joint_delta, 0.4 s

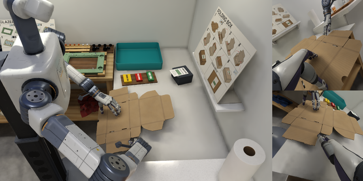R joints 76 48 -122 99 95 -27 -32, 418 -184 813, -14 -12 -98, 26 95 -16, 30, tips 56 104 75, 27 144 97, 4 154 102, -17 145 98, -40 122 87. L joints -30 44 -29 122 2 -16 24, 304 135 815, 24 -27 -93, -78 51 -35, 96, tips 15 12 123, 21 -102 125, 4 -107 125, -13 -107 122, -28 -104 102. Torso joints 795. Base. Camera 328 -779 1854, 11 72 -68, 99 -15 1

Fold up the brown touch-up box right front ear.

R502476497497481505536500t500500500i500500500m500500500r500500500l500501498 L574514447516551369499500t500500500i500496499m500500500 B500500500
